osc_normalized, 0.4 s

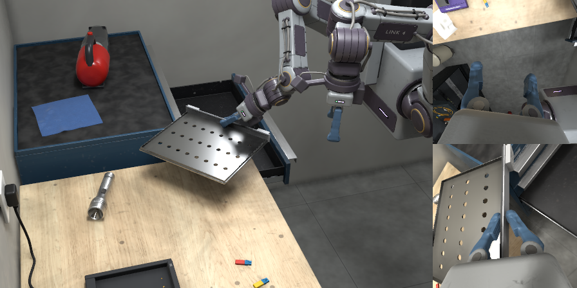R 441 -136 342, 69 -34 -64, -59 -78 -21, 5. L 344 303 600, 3 -1 -100, -42 -91 0, 72. Base. Camera 843 1209 1275, -22 -78 -58, -96 27 0

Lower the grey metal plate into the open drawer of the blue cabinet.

[-0.214, -0.573, 0.046, 0.001, 0.006, -0.361, 1.00, 0.000, 0.000, 0.000, 0.000, 0.000, 0.000, -1.00, 0.000, 0.000, 0.000]
